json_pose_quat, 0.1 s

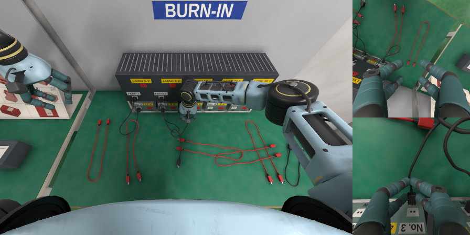R 519 -58 49, 8 -3 -100, 4 100 -2, 0, tips 19 -6 130, 19 4 130, -19 14 130, -19 -13 130. L 388 348 349, 0 0 -100, -42 91 0, 29, tips 19 23 131, 19 -23 131, -19 -23 131, -19 23 131. Base. Head 0 57. Camera 124 2 650, 55 0 -84, 0 -100 0
{"right": {"position": [0.519, -0.058, 0.049], "rotation": [0.039, 0.021, 0.999, -0.012], "gripper": 0.000, "thumb": [0.019, -0.006, 0.130], "index": [0.019, 0.004, 0.130], "middle": [-0.019, 0.014, 0.130], "ring": [-0.019, -0.013, 0.130]}, "left": {"position": [0.388, 0.348, 0.349], "rotation": [0.001, -0.217, 0.976, -0.002], "gripper": 0.029, "thumb": [0.019, 0.023, 0.131], "index": [0.019, -0.023, 0.131], "middle": [-0.019, -0.023, 0.131], "ring": [-0.019, 0.023, 0.131]}, "base": [0.000, 0.000, 0.000], "head": [-0.001, 0.988]}

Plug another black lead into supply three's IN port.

{"right": {"position": [0.524, -0.057, 0.051], "rotation": [0.042, 0.021, 0.999, -0.008], "thumb": [0.018, 0.034, 0.093], "index": [0.019, -0.044, 0.067], "middle": [-0.019, -0.036, 0.076], "ring": [-0.019, 0.038, 0.073]}, "left": {"ring": [-0.019, 0.024, 0.131]}}
